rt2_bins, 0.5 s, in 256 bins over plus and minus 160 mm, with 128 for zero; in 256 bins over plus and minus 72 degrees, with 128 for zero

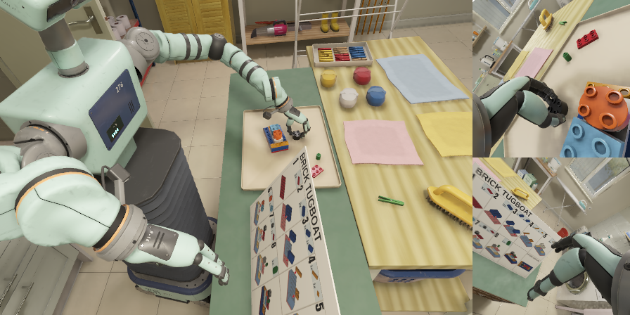R 429 -362 352, -1 0 -100, 100 0 -1, 81, tips 13 -10 103, 18 89 104, 3 90 105. L 552 285 24, 0 0 -100, -100 10 0, 28, tips 13 -17 105, 20 -58 105, 5 -57 106. Base. Camera 570 -483 748, -23 64 -74, 97 22 -11

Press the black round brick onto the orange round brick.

0 128 128 128 128 128 128 0 128 128 128 128 128 128 128 128 128 128 128 143 128 128 128 220 129 119 126 128 132 127 128 129 127 128 128 128
